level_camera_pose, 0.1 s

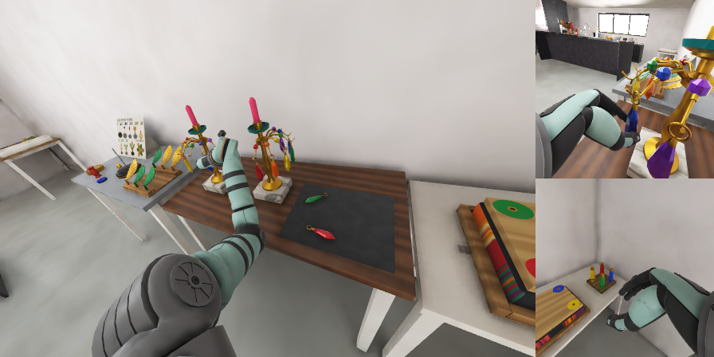R 473 31 -224, 13 82 55, 98 0 -22, 36, tips 12 15 105, 18 63 106, 4 64 106. L -317 334 628, -23 63 74, 96 1 29, 11, tips 13 -22 104, 13 -53 105, 6 -38 54. Base. Head 52 27. Camera 512, -12 58 81, 98 20 0
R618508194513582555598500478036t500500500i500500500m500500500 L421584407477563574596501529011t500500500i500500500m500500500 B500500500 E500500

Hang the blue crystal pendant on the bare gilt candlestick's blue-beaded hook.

R618508194512582555598500478036 L421584407477563574596501529000t500493498i501507498m500500499
